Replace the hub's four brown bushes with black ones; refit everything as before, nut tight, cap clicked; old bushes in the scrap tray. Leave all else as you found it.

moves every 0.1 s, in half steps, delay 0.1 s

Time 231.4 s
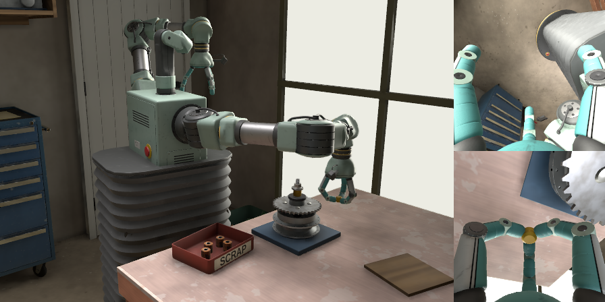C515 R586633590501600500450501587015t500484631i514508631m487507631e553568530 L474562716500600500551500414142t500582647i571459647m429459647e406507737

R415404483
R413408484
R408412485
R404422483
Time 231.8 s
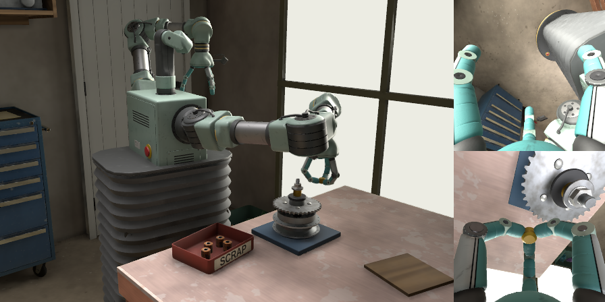C515 R571617588501600500450501587015t500484631i514508631m487508631e547565523 L474562716500600500552500414142t500582647i571459647m429459647e406507736

R404436483
R423470487
R447500491
R473514497
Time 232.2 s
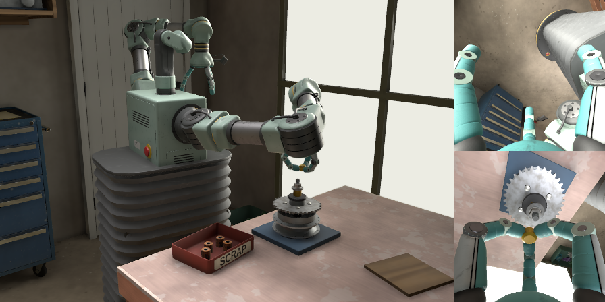C515 R555607585501600499450501587015t500484631i514508631m487508631e543563518 L474562716500600500552500414142t500582647i571459647m429459647e406507737

R489512500
hold
Ri493495495m507495495
hold
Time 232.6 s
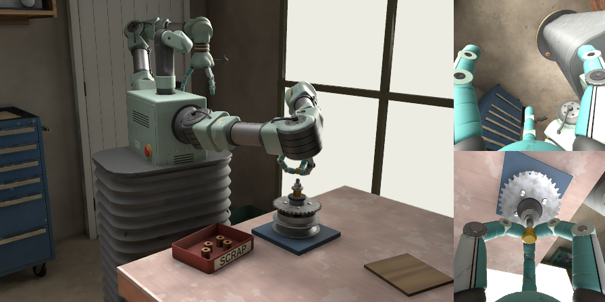C515 R553610585500600499450501587015t500484631i514508631m487507631e542565517 L474562716500600500552500414142t500582647i571459647m429459647e406507737

hold
R498506499501500503500t500510494i487492491m513492490
R496514498500500504500t500514490i482489484m519489484
R496520500t500515490i481488484
R496520500
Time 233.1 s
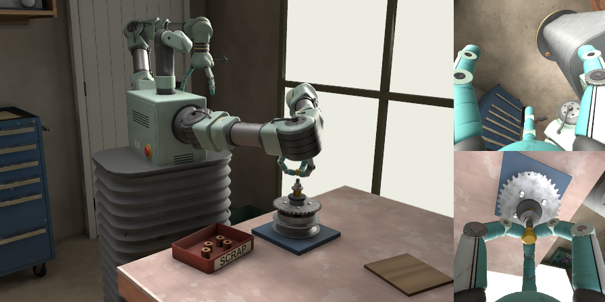C515 R553611585498600499450500587014t500485630i513508630m488507630e542565517 L474562716500600500552500414142t500582647i571459647m429459647e406507737

R497518501499500502500
R497518501m518488485
R497516501
R498516499
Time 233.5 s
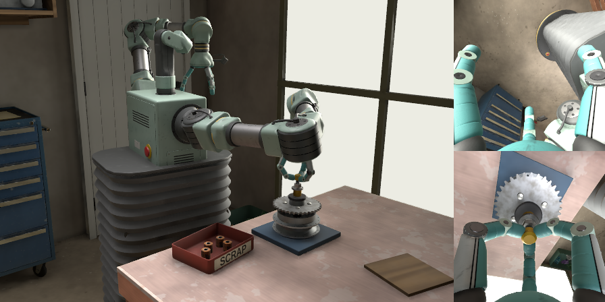C515 R553615585497600499450499587014t500485631i513507631m488507630e542566517 L474562716500600500552500414142t500582647i571459647m429459647e406507737

R498516499
R498516499
R496520498
R496524498
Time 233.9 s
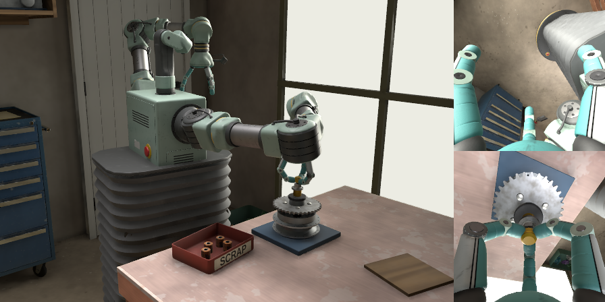C515 R553617585498600499450500587013t500485630i512507629m488507629e542567517 L473562716500600500552500414142t500582647i571459647m429459647e406507737

R496524498i482490487m518489486
hold
hold
R497516497
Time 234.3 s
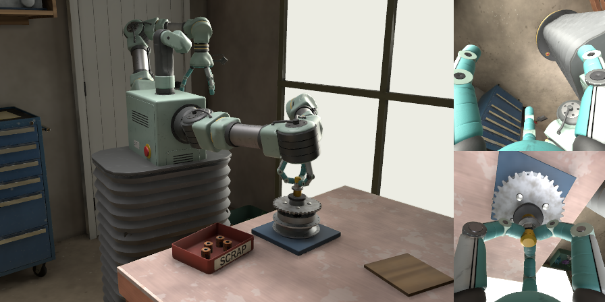C515 R553619585498600499450500587012t500484629i511508628m489507627e542567517 L473562716500600500552500414142t500582647i571459647m429459647e407507737

hold
R497514497
R497506497
R497500497t500511494i487491491m513492492
R497498497t500504498i495496497m505497497
R497498497t500499500i500500499m501500500
R496496498t500498499i501500499m499500499
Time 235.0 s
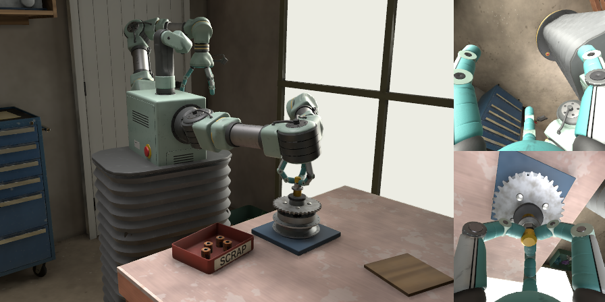C515 R553618585498600499450500587013t500484630i511509629m489508628e542567517 L474562716500600500552500414142t500582647i571459647m429459647e407507737

R496492498t500497499i502501499m499501499
R496480498t500497500m499500499
R498466499t500498500
R498456499t500499500m500500499
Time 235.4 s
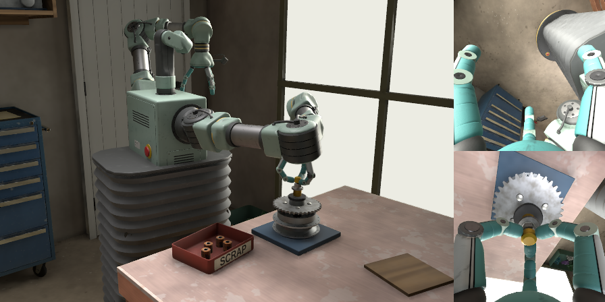C515 R553617585497600499450500587019t500481629i514510629m486509628e542567517 L474562716500600500552500414142t500582647i571459647m429459647e406507736

R498454499t500498501i503502501m497501500
R499448493t500489503i513506505m487507505e498482499
R500444485500498500500t500486510i520510516m479511517e493484492
R501444468500488500500t500482514i518509515m481510516e484492486
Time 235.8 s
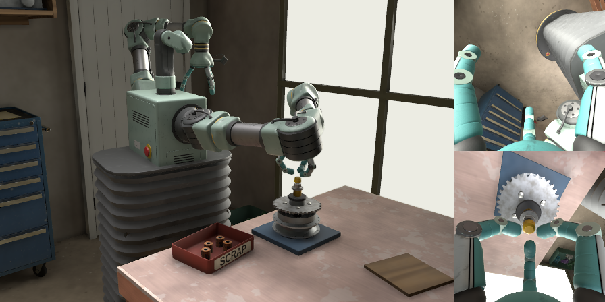C515 R553609584497600499450499587027t500477630i517512630m483511629e542565517 L474562716500600500551500414142t500582647i571459647m429459647e406507736

R504452452500476500500i512506511e475504478
R506466443502452501500t500493506i505502503m495503503
R506478443502432501500i502501501m498501501
R504484447502418501500i501500500
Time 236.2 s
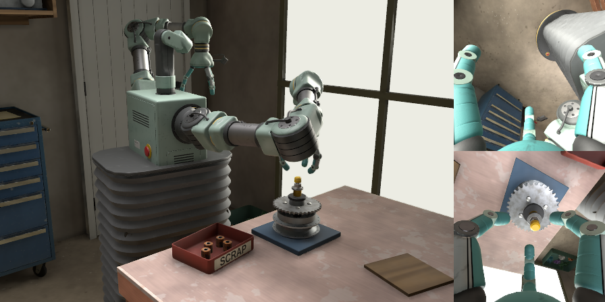C515 R554601577497600500439499579066t500460645i536521645m464521645e538565514 L474562716500600500552500414142t500582647i571459647m429459647e406507737

R504486447502412501500t500498500
R506486448502412501500
R505488450502414501500
R503490460500432500500
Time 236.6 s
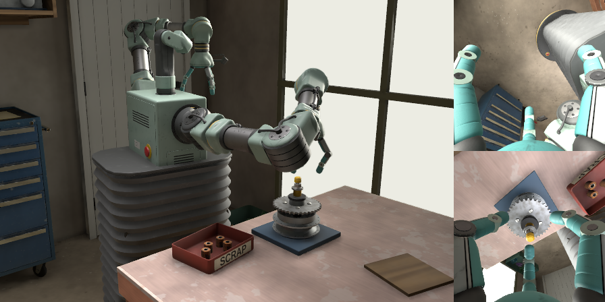C515 R556599567497600500408497538069t500458645i537521645m463521645e533570509 L474562716500600500552500414142t500582647i571459647m429459647e406507737

R500492471501450498500
R500492480501464498500
R499492482500468500500
R501492483500470500500
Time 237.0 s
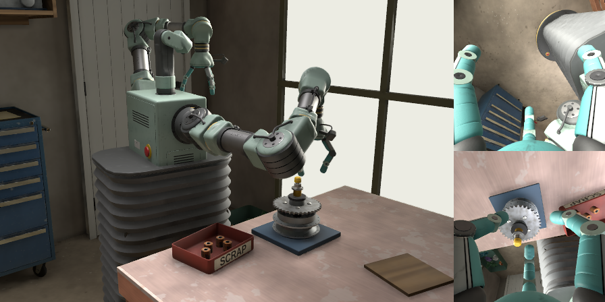C515 R556598561497600500400497504069t500458645i537521645m463521645e530572507 L474562716500600500552500414142t500582647i571459647m429459647e406507737

R500494480500468500500
R502492472502456501500
R502490466502446501500
R501492474500456500500
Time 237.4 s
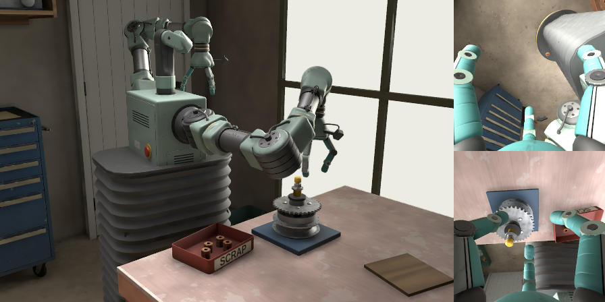C515 R557597558497600500401497483069t500458645i537521645m463521645e527572505 L474562716500600500552500414142t500582647i571459647m429459647e406507737

R498494486
hold
hold
hold
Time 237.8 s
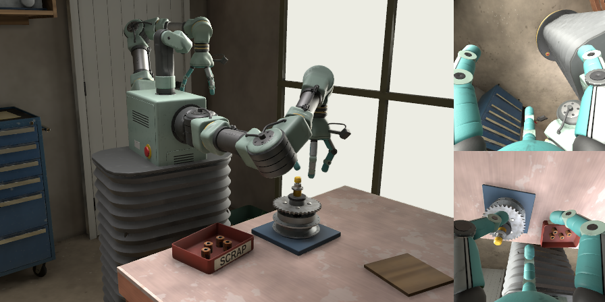C515 R557596554497600499407497464069t500458645i537521645m463521645e524570504 L474562716500600500552500414142t500582647i571459647m429459647e406507737

hold
hold
hold
hold
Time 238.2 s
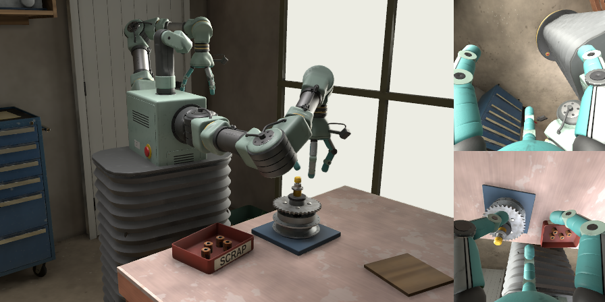C515 R557596554497600499407497465069t500458645i537521645m463521645e524570504 L474562716500600500552500414142t500582647i571459647m429459647e406507737

hold
hold
hold
hold
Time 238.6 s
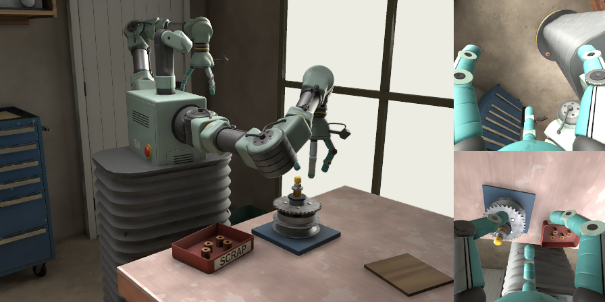C515 R557596554497600499407497465069t500458645i537521645m463521645e524570504 L474562716500600500552500414142t500582647i571459647m429459647e406507737

done
